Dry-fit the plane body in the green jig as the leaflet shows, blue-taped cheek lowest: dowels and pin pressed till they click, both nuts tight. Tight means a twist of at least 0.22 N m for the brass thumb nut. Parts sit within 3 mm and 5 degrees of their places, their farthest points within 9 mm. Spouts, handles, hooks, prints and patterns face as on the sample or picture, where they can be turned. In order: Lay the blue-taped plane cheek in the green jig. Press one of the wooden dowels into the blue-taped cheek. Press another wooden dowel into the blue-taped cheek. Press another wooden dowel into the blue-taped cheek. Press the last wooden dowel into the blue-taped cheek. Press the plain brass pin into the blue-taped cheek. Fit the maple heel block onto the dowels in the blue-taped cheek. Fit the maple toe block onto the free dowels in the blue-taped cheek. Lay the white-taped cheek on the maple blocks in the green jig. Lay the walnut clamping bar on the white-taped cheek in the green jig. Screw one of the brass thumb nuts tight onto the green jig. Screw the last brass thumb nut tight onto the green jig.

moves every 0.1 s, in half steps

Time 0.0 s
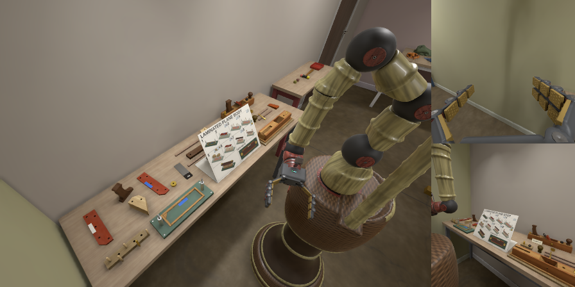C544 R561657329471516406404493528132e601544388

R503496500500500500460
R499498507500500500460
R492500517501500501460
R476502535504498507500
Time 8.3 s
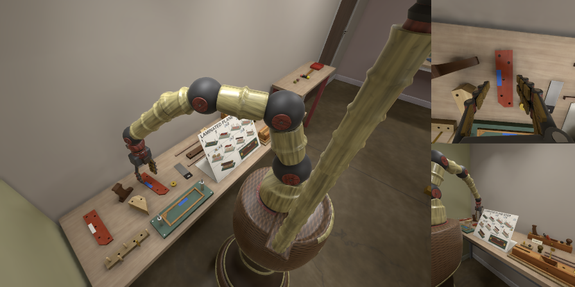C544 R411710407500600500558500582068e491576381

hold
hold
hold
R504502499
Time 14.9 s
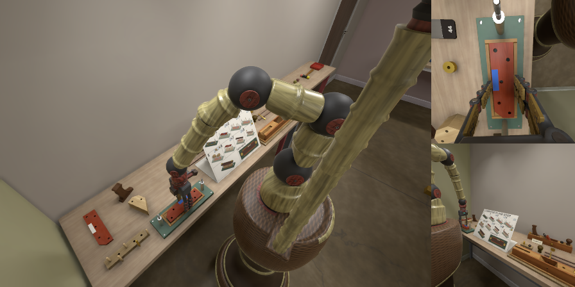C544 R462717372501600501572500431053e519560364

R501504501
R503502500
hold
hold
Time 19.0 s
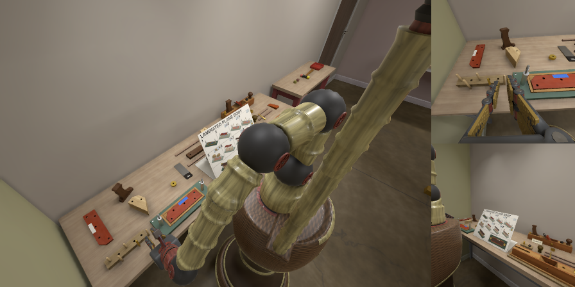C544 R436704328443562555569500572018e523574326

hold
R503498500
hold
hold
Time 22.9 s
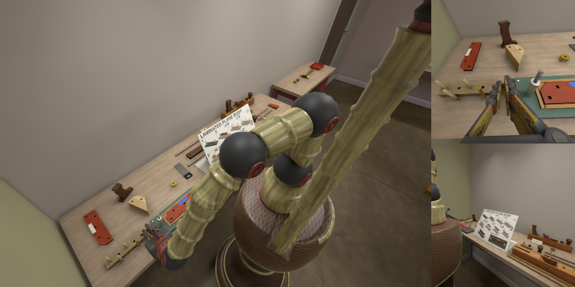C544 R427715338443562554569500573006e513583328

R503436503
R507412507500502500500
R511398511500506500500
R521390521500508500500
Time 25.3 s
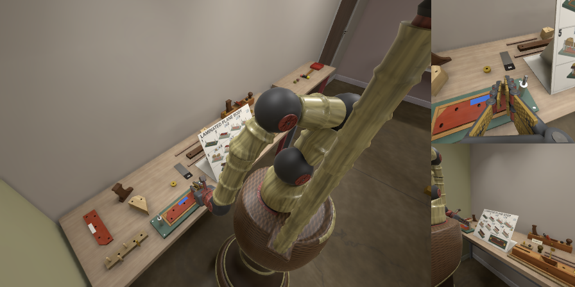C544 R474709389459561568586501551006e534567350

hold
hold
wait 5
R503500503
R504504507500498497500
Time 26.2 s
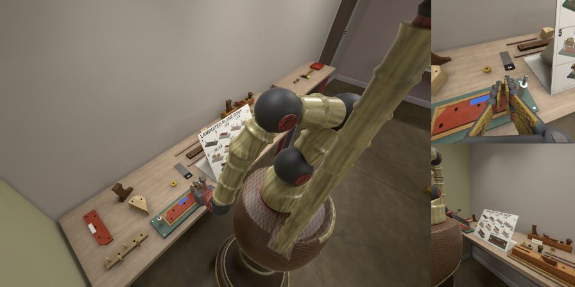C544 R474709389459561568586500552006e534567350

R504506507
R503508503
R503508500
R503508500
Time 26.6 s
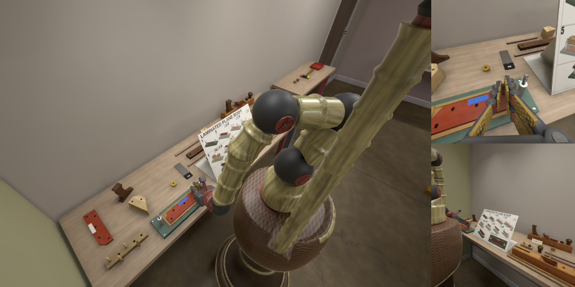C544 R474711390459561568585499552006e533568350

R503510500499500499500
R503514500
R503516503
R506518503
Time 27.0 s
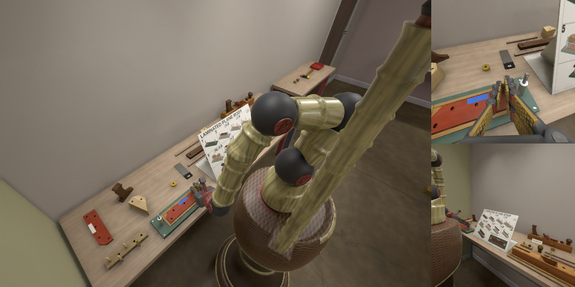C544 R474712389459561568585499552006e532569350

R506520503
R506520503
hold
hold
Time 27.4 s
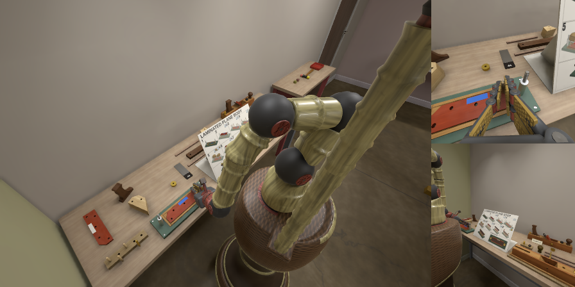C544 R474712389459560568585499552006e530570349

R504510504
R503504503496500499513
Re477490500
Re477494497
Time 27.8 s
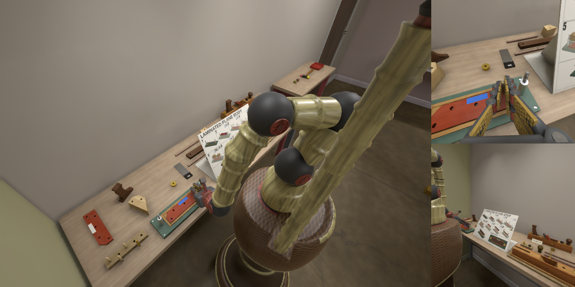C544 R474713389459561567585500552008e530569349

R503504503499500499500
hold
hold
R506494500
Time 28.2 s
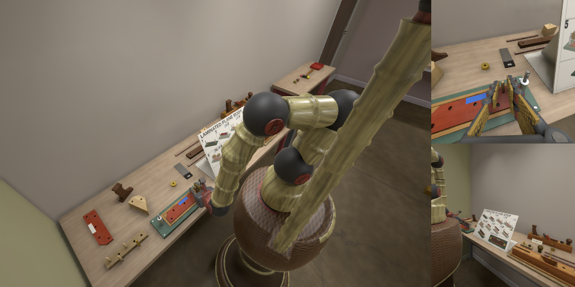C544 R474714390460562567585499552019e528569349

hold
hold
hold
hold
R503490500
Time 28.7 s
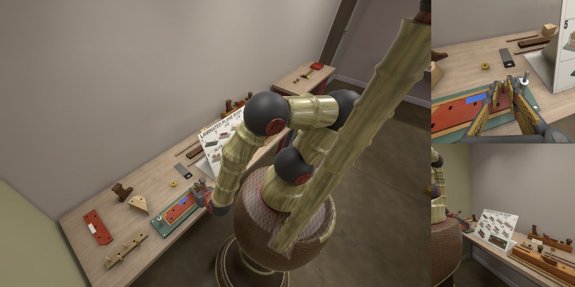C544 R474713390459562567585499552019e528569349

R503480500
R503462500
R503448500
R497430492
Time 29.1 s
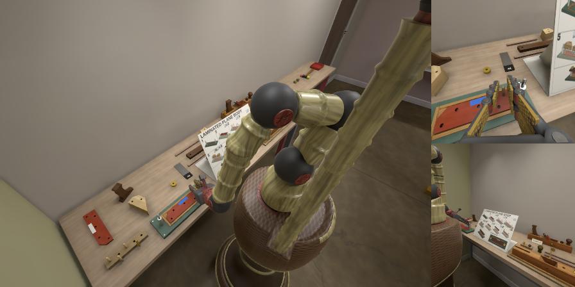C544 R474705389459562567585499552019e531563350

R489420477500500500500
R472424452500498500500
R459438428500496500500
R448454411500494500500
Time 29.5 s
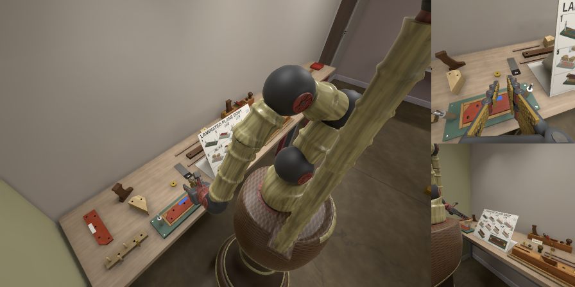C544 R468691378458562566584500554019e536553348

R442466405501492501500
R442474403501490501500
R443480401500490500500
R443484401499490501500
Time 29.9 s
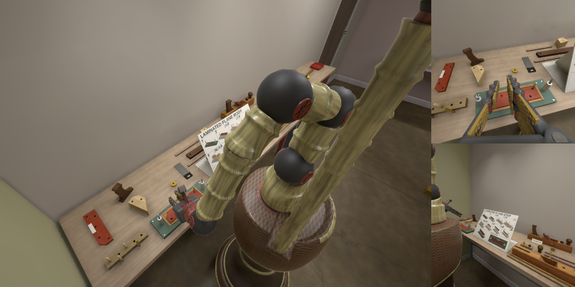C544 R455687358454561564581499559019e532552340

R443492401500490503500
R443498401500490503500
R442504400501488501500
R442510400500488500500
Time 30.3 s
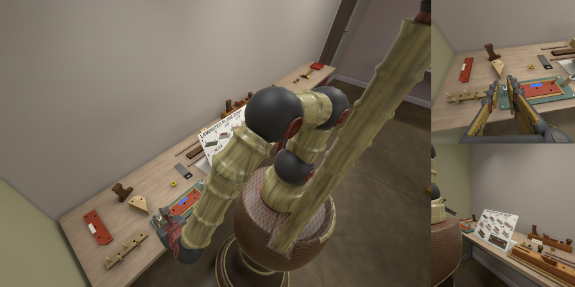C544 R443687338449560561576499565019e525555330

R443514404500490503500
R445520405500490503500
R445526405500488503500
R445530408500488503500
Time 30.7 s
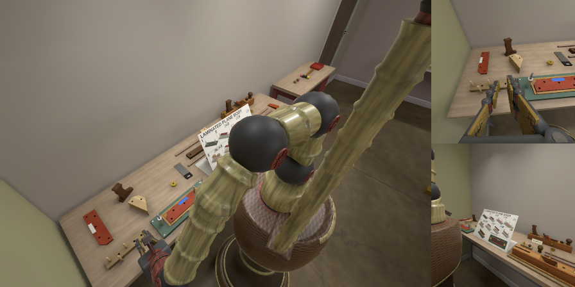C544 R432692320445559559572499569019e517564318

R445532411500490503500
R446536421
R449540435499496501500
R459538465499496501500
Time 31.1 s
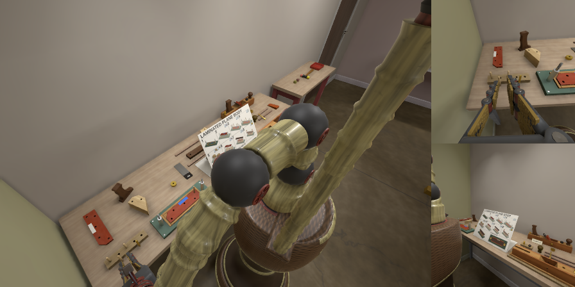C544 R420701302442558557570499572019e508575307

R472532492
R484518507
R494506508
hold
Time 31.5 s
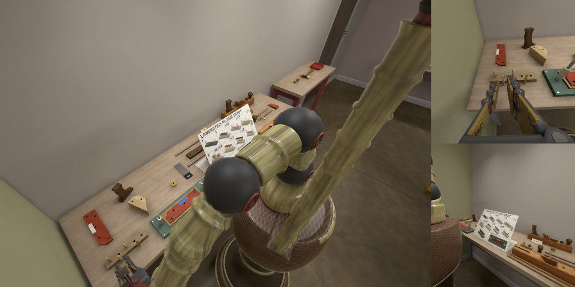C544 R416705303441559556569500573019e505580306

hold
hold
R501498501
hold
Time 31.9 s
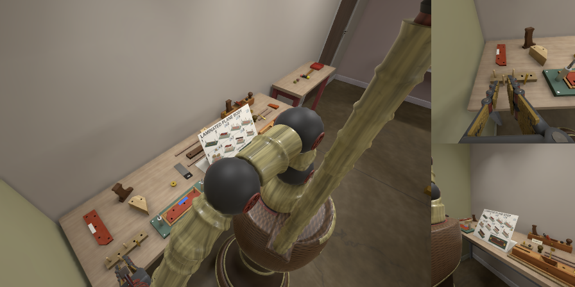C544 R416705303441559556569500573019e505580306

hold
hold
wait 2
R500500506
R497504508
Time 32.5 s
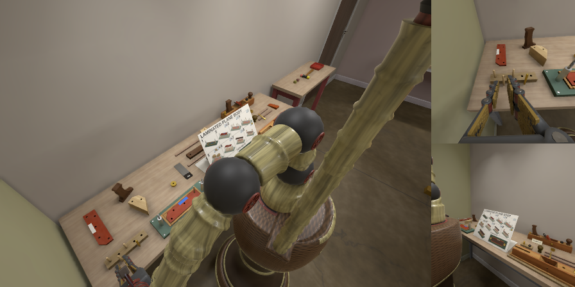C544 R416705303441559556569500573019e505580306

R492512514
R484516516
R482522521
R479524524
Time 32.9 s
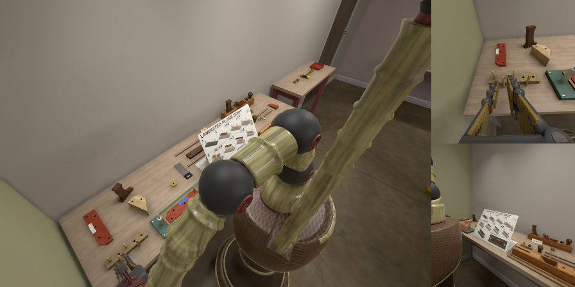C544 R413709306441559556569500573019e502583307

R479526524
R480522523
R483520520
R486516517
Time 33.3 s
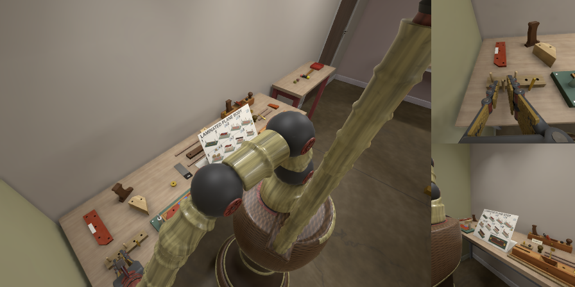C544 R408715311441559556569500573019e498588309

R490512513
R494504508
hold
hold
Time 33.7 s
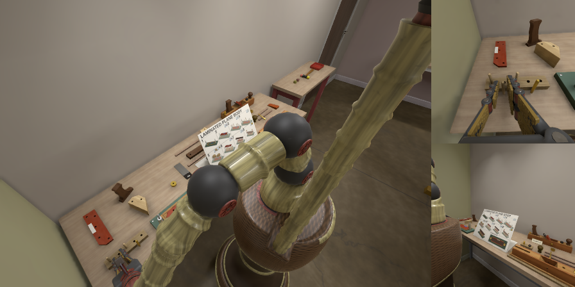C544 R406717313441559556569500573019e496590309

R504496501500498500481
hold
hold
R503496500
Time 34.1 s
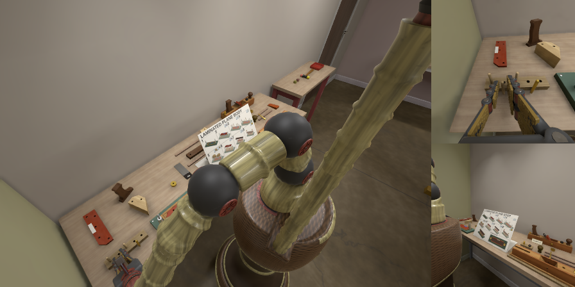C544 R406717313441559555568500573019e496589310

hold
hold
hold
hold
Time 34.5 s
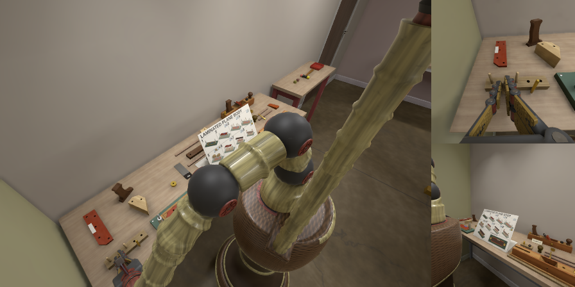C544 R406717313441559555568500573007e496590310

hold
hold
hold
hold
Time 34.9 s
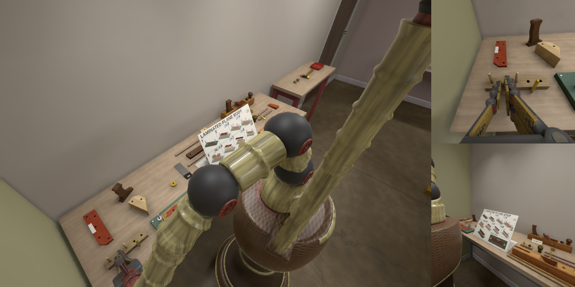C544 R406717313441559555568500573006e496590310

hold
hold
R503496500
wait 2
R503488500
R504476501
R506454503
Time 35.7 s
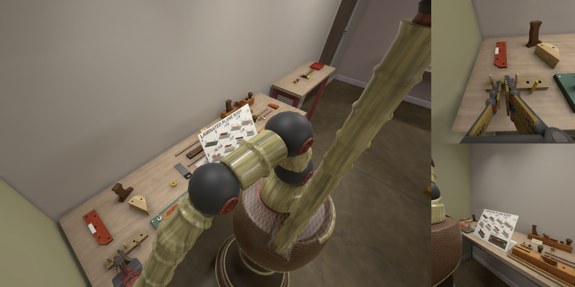C544 R406715312441559555568500573006e497588310

R510434507
R525418523500504500500e531448525
R543414542500506500500
R561418561500508500500
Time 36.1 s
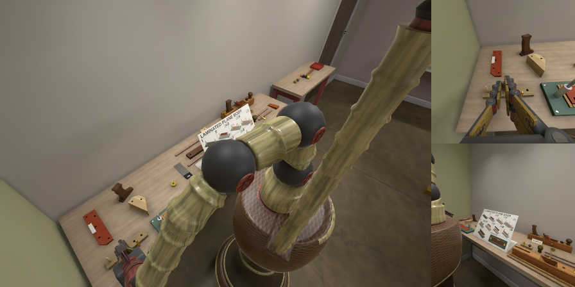C544 R412699318441559556569501572006e504576315

R571424568500508500500
R577434573501510499500
R577442576501512499500
R581452580501514499500
